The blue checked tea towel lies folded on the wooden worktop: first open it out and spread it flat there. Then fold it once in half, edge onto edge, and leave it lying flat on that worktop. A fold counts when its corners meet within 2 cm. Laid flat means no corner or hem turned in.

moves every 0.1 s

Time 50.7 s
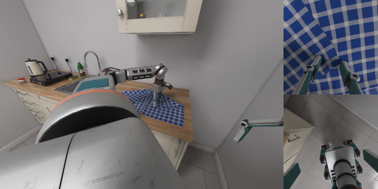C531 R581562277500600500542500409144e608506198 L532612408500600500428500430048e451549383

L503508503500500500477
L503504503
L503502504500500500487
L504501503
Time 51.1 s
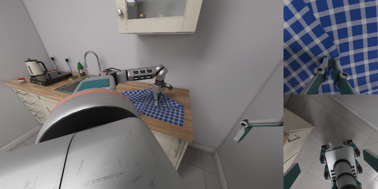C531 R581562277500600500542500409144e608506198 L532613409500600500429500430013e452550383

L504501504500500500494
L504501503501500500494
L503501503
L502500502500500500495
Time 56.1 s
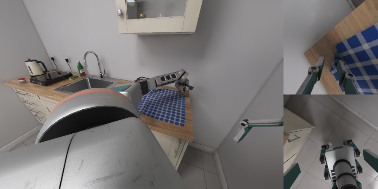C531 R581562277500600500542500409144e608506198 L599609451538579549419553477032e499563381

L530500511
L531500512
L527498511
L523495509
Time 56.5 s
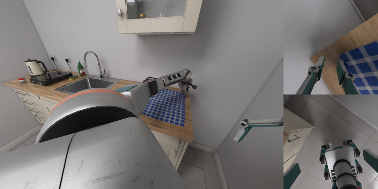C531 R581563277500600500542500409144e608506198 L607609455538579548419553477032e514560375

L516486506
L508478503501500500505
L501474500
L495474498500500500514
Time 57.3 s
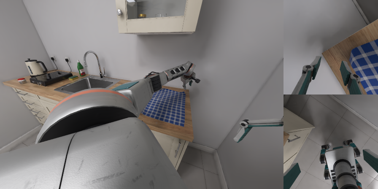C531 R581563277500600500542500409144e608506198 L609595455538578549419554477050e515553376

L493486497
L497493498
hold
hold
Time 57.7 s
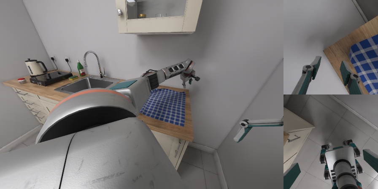C531 R581562277500600500542500409144e608506198 L607592455538579549419553477050e512551377

hold
hold
L493506497497500502491
L485513494494500505472
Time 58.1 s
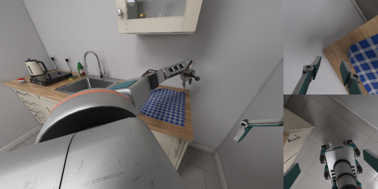C531 R581562277500600500542500409144e608506198 L607592454538579548419553477050e512551377

L473524490489500509500
L465532487486500512476
L463537486484499513500
L466538488486499512500
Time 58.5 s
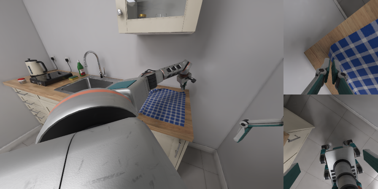C531 R581562277500600500542500409144e608506198 L598600451529588538414541471007e510551378

L483536494492500507500
L502531501499500501500
L517522507505500495500
L525513511508500491500
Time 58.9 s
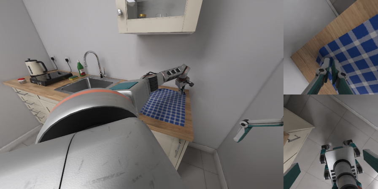C531 R581562277500600500542500409144e608506198 L595610450525591534412536468007e512554377

L527505512510501489500
L528501513510501488500
L529499513511501487500
L529499513512501487500
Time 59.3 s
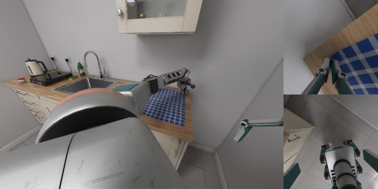C531 R581562277500600500542500409144e608506198 L605611455537582544418551474007e513558376

L528497513512500487500
L526493512512500488500
L520479509509500491500
L512466505
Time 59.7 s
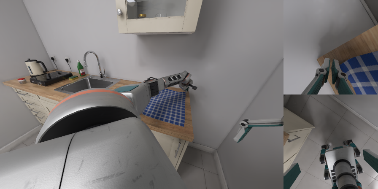C531 R581562277500600500542500409144e608506198 L612608458546572552424562481007e513561375

L505459502
L501463501
L500476500
L500488500
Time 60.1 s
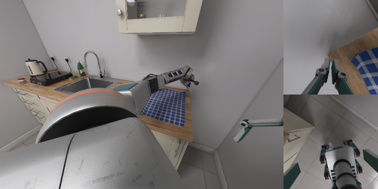C531 R581562277500600500542500409144e608506198 L613598459547571553425564482007e513557377

hold
hold
hold
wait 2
L492495498498498501515
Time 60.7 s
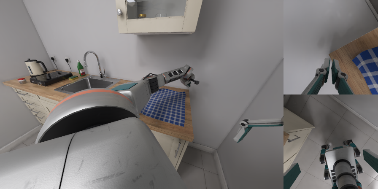C531 R581562277500600500542500409144e608506198 L613597459547571553425563482007e512556377

L482488495496496502540
L469481491494493504540
L460477488491491506538
L457480488487490508500
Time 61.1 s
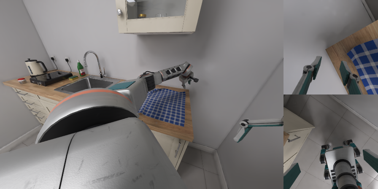C531 R581562277500600500542500409144e608506198 L606592456541574552424560474050e506553380

L458486488483491509500
L460492489479491510500
L459496489477491510500
L455498486479490510500
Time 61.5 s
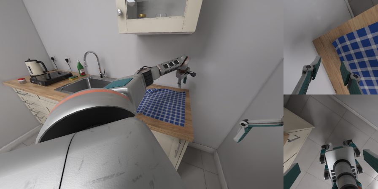C531 R581562277500600500542500409144e608506198 L593589453529587540423546456050e505546380

L449499484481489508500e485491505
L440499482485487506500
L433499481488485503500
L429500479492484501500
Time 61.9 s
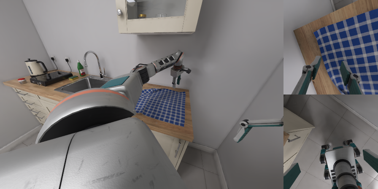C531 R581563277500600500542500409144e608506198 L576589448519594527427532440050e496545383

L427500478495483499500
L426500477497483499500
L426500477498483498500
L426500477498483498500
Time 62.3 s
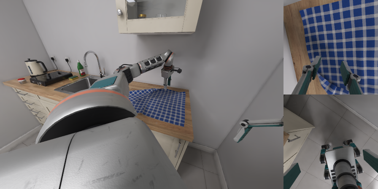C531 R581563277500600500542500409144e608506198 L557589442516595527438531428050e471546386

L426501476499483498500
L426501476499483499500
L426502476498483500500
L426503477496482501500
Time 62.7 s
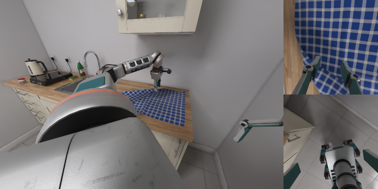C531 R581563277500600500542500409144e608506198 L532589434513595529454532417050e448545382

L426505478493482502500
L426509479490482503500
L427513479487482503500
L428519480484482503500e458494477
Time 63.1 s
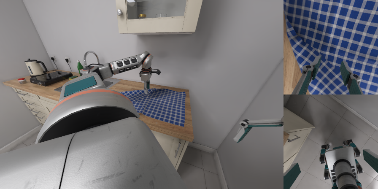C531 R581563277500600500542500409144e608506198 L509591427506597523471523407050e431543375

L430523480482482503500e463497478
L432527481483483503500
L437527482486484502500
L447524485490487501500
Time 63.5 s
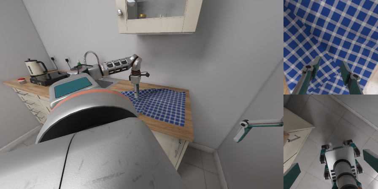C531 R581563277500600500542500409144e608506198 L488599421501600506488506401050e419542368

L460519488493490501500
L475512492
hold
L495503499499498500500
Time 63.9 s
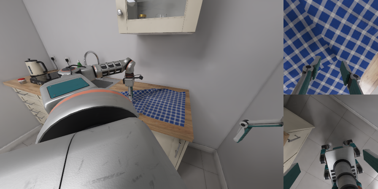C531 R581563277500600500542500409144e608506198 L478604418500600500497500400050e413541363

hold
hold
L500500500500500500500
L500500499500500500485
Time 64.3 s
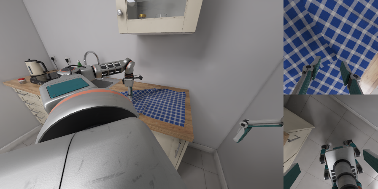C531 R581563277500600500542500409144e608506198 L477604418500600500498500400050e413541363

L500504494
L500509489501500500471e494505495
L499515486
L499517486502500500500
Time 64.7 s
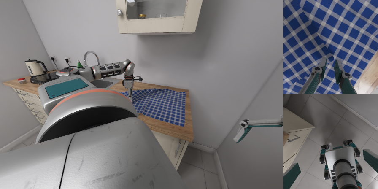C531 R581563277500600500542500409144e608506198 L477607415500600501497501400021e412542362

L499517489
L500516492
L500515496
L500514498500500500509
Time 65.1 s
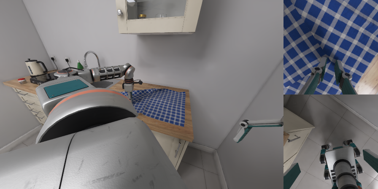C531 R581563277500600500542500409144e608506198 L477611412500600502497502400021e410543360

L500511501
L500506504500500500517
L500502506
L500503506499501500508
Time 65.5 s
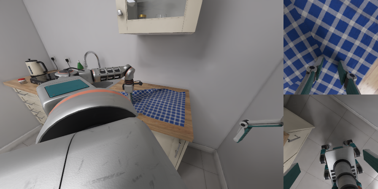C531 R581563277500600500542500409144e608506198 L477613413500600502498502400042e410544361

L500502507
L500502507500500500508
L500503507
L500503507
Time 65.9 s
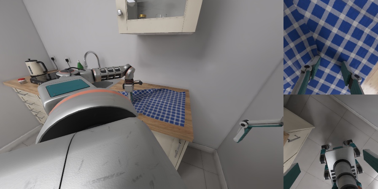C531 R581563277500600500542500409144e608506198 L477613415500600501497501400054e411543362

hold
L500501504500500501497
L500495503
L500487503499500500494e501500501
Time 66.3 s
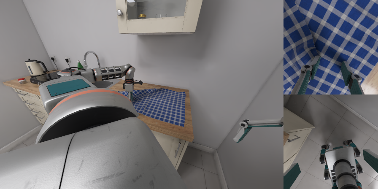C531 R581563277500600500542500409144e608506198 L477613416500600501498501400054e412543362

L500482508e506500505
L501482513499500500500
L501492516
L501504515
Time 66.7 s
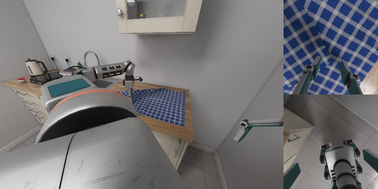C531 R581563277500600500542500409144e608506198 L477608420500600500497500400048e414543364

L500513511
L500517506500500500489
L500513504
L501508503500500500477
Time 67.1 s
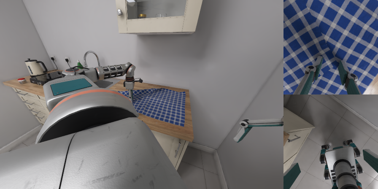C531 R581562277500600500542500409144e608506198 L477612422500600500497500400030e415543365

L500503504
L500501505500500500487
L500501505
L500501506500500500494
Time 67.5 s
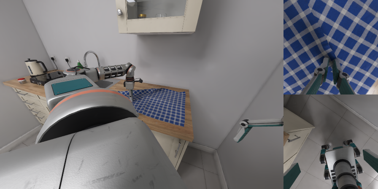C531 R581562277500600500542500409144e608506198 L477613423500600500498500400008e416543366

L500501505500500500488
L500500505
hold
L500499503
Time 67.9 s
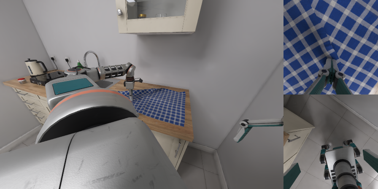C531 R581562277500600500542500409144e608506198 L477613425500600500498500400000e417543366

L501491505
L501483509
L501476512
L500475513
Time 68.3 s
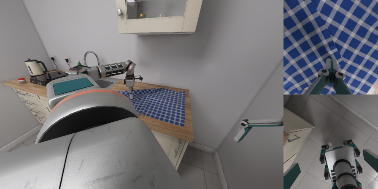C531 R581562277500600500542500409144e608506198 L478609427500600500497500400000e418542367

L500481509
hold
hold
hold
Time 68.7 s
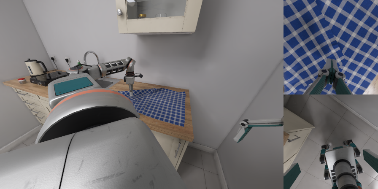C531 R581562277500600500542500409144e608506198 L477604429500600500498500400000e420542368

hold
L500504498500500500540
L499507496500500500540e496503497
L499511494500500500540e494506496
L498512494500501499535e494505496
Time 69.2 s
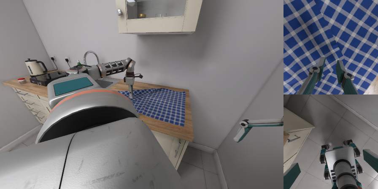C531 R581562277500600500542500409144e608506198 L477606428500600500498500400040e419542368

L499514495
L499515496
L499516497500500500500
L500515499
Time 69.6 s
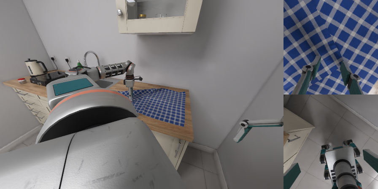C531 R581563277500600500542500409144e608506198 L477611427500600500497500400051e418543367

L500511499
hold
L500503500
hold
hold
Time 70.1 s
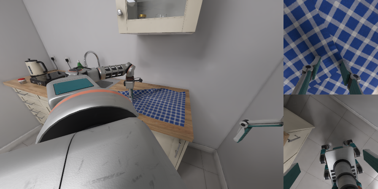C531 R581563277500600500542500409144e608506198 L477613427500600500497500400051e418544367

hold
L500501502500500500490
L500501504500500500490
L500501505500500500490
L500501506500500500490
